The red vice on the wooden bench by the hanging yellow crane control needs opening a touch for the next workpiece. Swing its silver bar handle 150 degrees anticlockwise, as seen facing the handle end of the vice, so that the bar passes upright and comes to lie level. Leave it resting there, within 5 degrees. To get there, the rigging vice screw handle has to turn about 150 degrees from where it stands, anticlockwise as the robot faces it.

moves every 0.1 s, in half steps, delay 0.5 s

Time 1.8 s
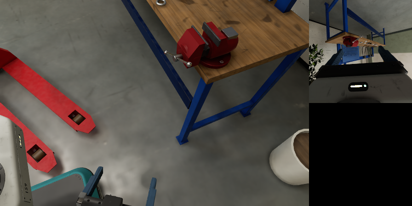C558 R493616278519551584402502520110e427517257

hold
R500502504497498499500
R500506513493498499500
R499516530483494497500
R496524546474490497500
R497530559468488493500
R497532563467486492500
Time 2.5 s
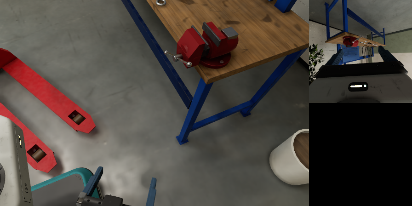C558 R493616278519551584402502520110e427517257

R497532563466484490500
R499532563467484487500
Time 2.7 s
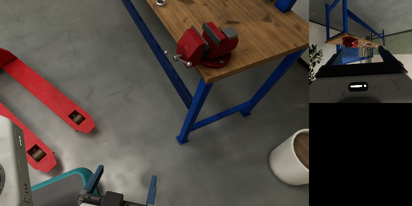C558 R493617280518554582402503519110e427517258

R500530564468482484500
R501530566470482484500
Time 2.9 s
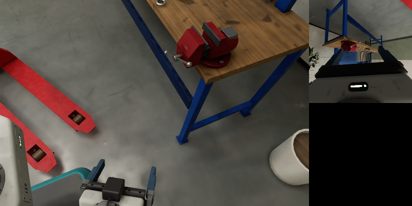C558 R493620285515562577401506514110e426516261

R501530566470482484500
R502530568472482483500
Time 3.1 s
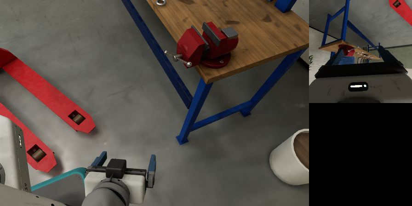C558 R493624292513571570401511508110e424514266

R504530569474482479500
R504530569475482476500
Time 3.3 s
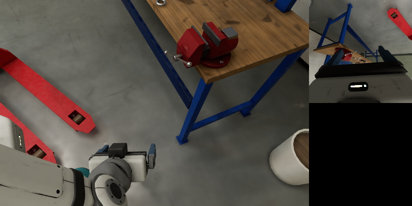C558 R493627299513578561401516500110e423514271

R505528571477482476500
R508528572479482475500
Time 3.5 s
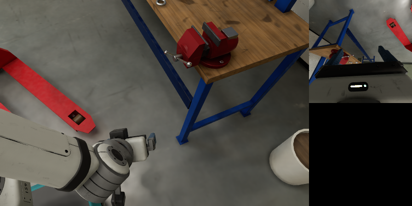C558 R493630306513584553403521491110e422513275

R511528573480482472500
R512528574483482470493
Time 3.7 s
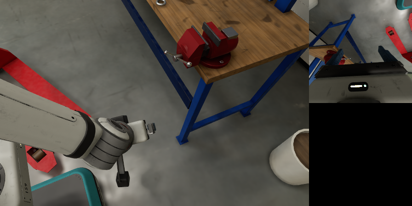C558 R494634313515588545405526482110e422513279

R512526574485482469500
R515524573484484468485
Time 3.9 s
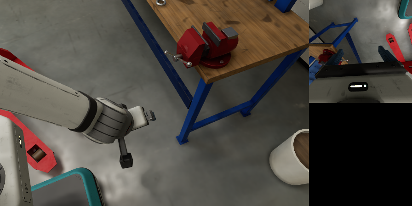C558 R495637320520590538409532473110e423514283

R519522575486486467500
R518522578491486467492
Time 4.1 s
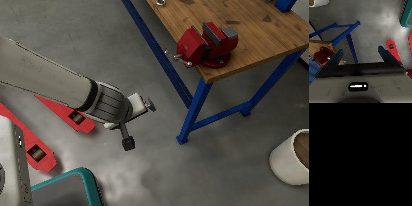C558 R496640328526591532414537464110e424515288

R520520577494486465500
R524518577496486464493
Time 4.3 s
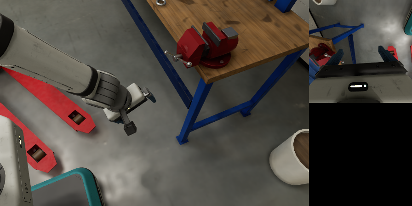C558 R497643336534590528421544456107e426516293

R525518575498488463500
R528516571500488462492
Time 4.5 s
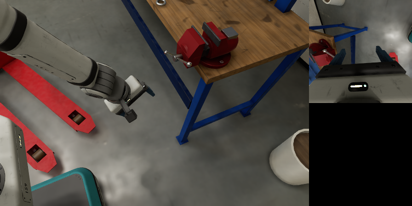C558 R499646343543587525430549449095e428518299

R529514568503490461500
R531512565506492462493
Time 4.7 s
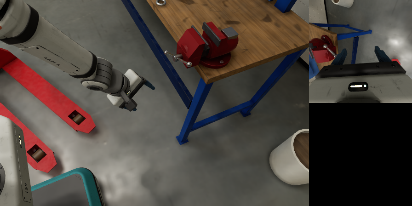C558 R501648351552582525439555443087e430521306

R534510561509492463500
R537506558509492463492
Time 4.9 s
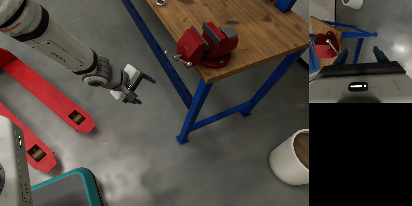C558 R504650359561575526449562440080e432525312

R536504551511494463500
R536502547513496463493
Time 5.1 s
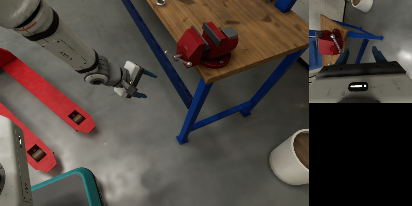C558 R507652367569566528461567437072e434529319

R538500542516496464500
R541498538518496464500
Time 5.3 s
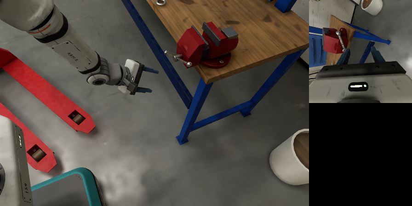C558 R511653374577556531472573438065e437535326

R539496530517496467500
R534494524515498471500
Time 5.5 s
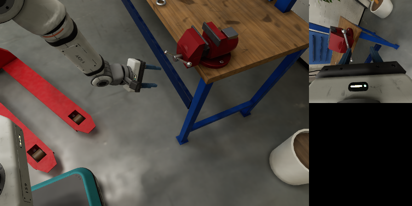C558 R515654379583544535484578439057e440541331

R525494515512500479500
R515496508508500485500
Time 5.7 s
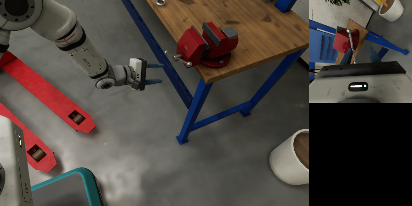C558 R519654384587531538496582443050e443548336

R508498503505500491500
R503498501
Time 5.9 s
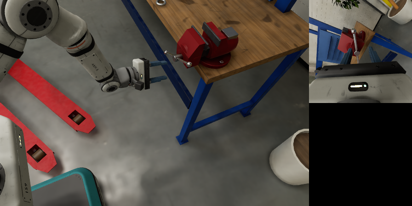C558 R523653388590517541507585448050e446555339

hold
hold
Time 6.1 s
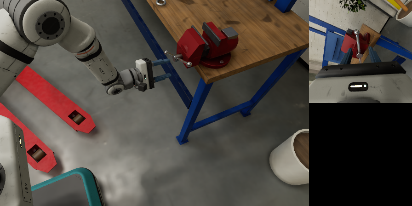C558 R527653390591506542516586452050e449561341

R503500501
R511498504
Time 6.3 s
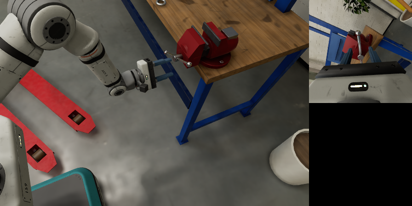C558 R528653391591501542520587455050e451565342

R521498507
R534496515
R543496519
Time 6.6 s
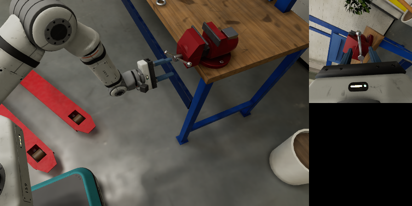C558 R528652391591500542521587455050e451566343

R548494521
R547494519500500500490
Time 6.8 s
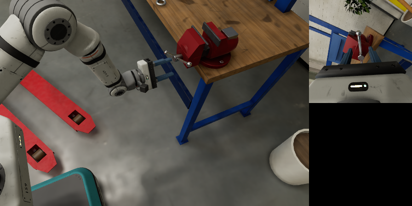C558 R528652391591500542521587455050e451566343

R539496517
R530498512500500500482
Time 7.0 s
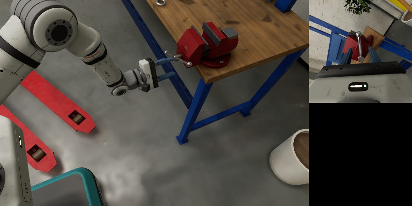C558 R531652392591500542521587455050e452566342

R520496508
R512498506
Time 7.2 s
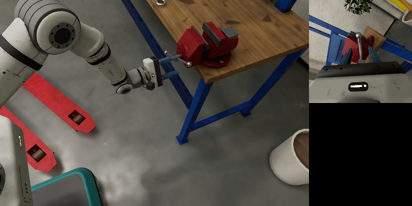C558 R535652394591500542521587455050e453568342

R505498502
hold
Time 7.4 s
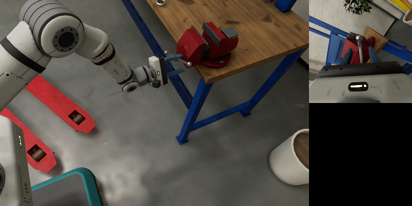C558 R540651396591500542521587455050e455570341

hold
R500500500500500500468
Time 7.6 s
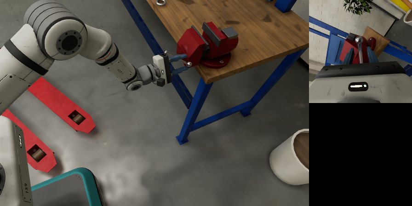C558 R544651397591500541521587455036e456571341

hold
hold
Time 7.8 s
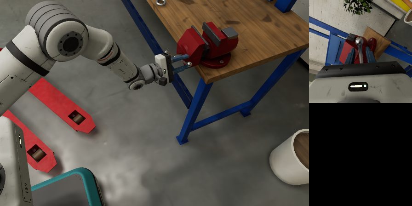C558 R545651398591500541521587455032e456572341

hold
hold
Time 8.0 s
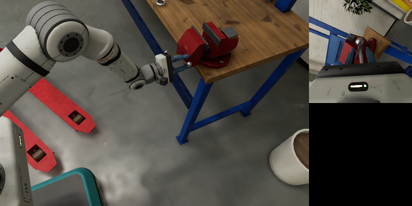C558 R546651398591500542521587455032e456572341

hold
hold
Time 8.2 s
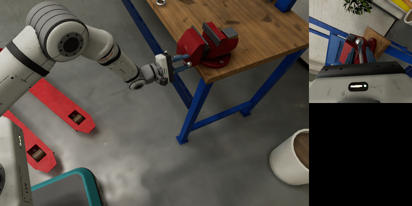C558 R546651398591500542521587455030e456572341

hold
R498496501496500497500
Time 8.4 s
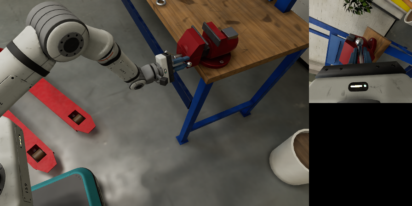C558 R546651398591500541521587455012e456572341

R497492504491500495500
R495488507480500490500
R494482510472500487500
R491482513468500484500
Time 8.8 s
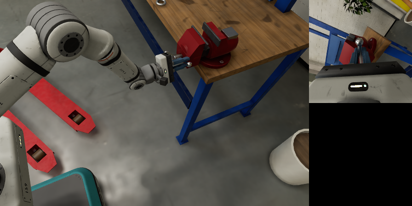C558 R546651398591500541521587455012e456572341

R492482515465498483500
R490482516464498482500
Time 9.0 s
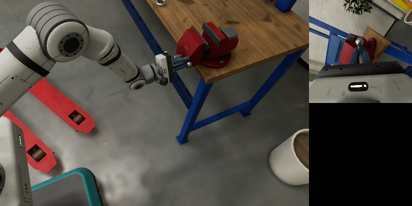C558 R546651398591500541521587455012e456572341

R490484516464498482500
R488486517465500483500
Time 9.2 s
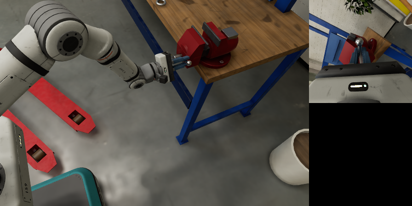C558 R545650399591500541524582448012e456571341

R489488519465500483500
R489488519465500483500
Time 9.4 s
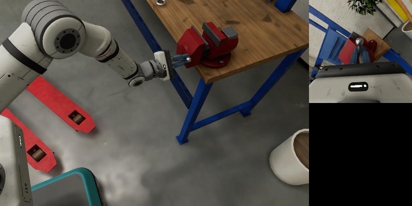C558 R545648400591500541528574439012e455570341

R487490520464498482500
R487492520464498482500
